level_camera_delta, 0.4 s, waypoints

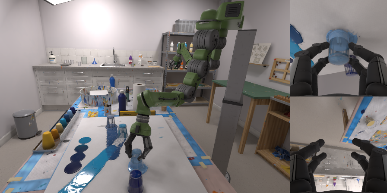R 334 227 1803, -18 91 38, -91 0 -42, 61, tips 18 -39 146, 18 39 147, -18 39 147, -18 -39 147. L -23 466 586, -14 92 -38, 92 -1 -38, 41, tips 19 29 147, 18 -28 146, -18 -21 146, -18 22 146. Base. Camera 559, 1 31 95, 100 -3 0

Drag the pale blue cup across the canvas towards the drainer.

R500500500i500500500m500500500r500500500 L380499611500533499485t500494499i500509498m500508498r500492498 B500500500
